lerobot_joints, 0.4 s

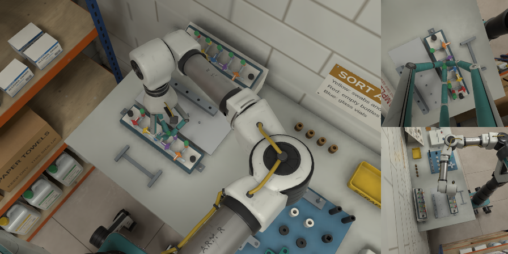R joints 92 18 -103 88 -86 89 128, 462 -7 90, -11 -17 -98, -52 85 -9, 8, tips 0 -11 198, 8 5 199, -10 6 199. Torso joints 476. Base. Camera 191 -249 1006, 32 20 -92, 54 -84 0
{"j1.pos": 91.7, "j2.pos": 18.2, "j3.pos": -102.9, "j4.pos": 87.5, "j5.pos": -85.7, "j6.pos": 89.1, "j7.pos": 128.0, "grip.pos": 5, "thumb_x.pos": 0.0, "thumb_y.pos": -10.6, "thumb_z.pos": 197.9, "index_x.pos": 8.2, "index_y.pos": 4.9, "index_z.pos": 198.8, "middle_x.pos": -9.7, "middle_y.pos": 5.6, "middle_z.pos": 198.7, "t1.pos": 476.1, "forward.pos": 0.0, "left.pos": 0.0, "turn_left.pos": 0.0}

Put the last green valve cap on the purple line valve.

{"j1.pos": 91.8, "j2.pos": 17.9, "j3.pos": -103.5, "j4.pos": 84.5, "j5.pos": -85.7, "j6.pos": 89.5, "j7.pos": 126.2, "grip.pos": 0, "thumb_x.pos": 0.0, "thumb_y.pos": -2.6, "thumb_z.pos": 195.2, "index_x.pos": -3.2, "index_y.pos": -2.2, "index_z.pos": 194.0, "middle_x.pos": 2.4, "middle_y.pos": -1.0, "middle_z.pos": 194.1, "t1.pos": 475.5, "forward.pos": 0.3, "left.pos": 0.1, "turn_left.pos": 0.0}
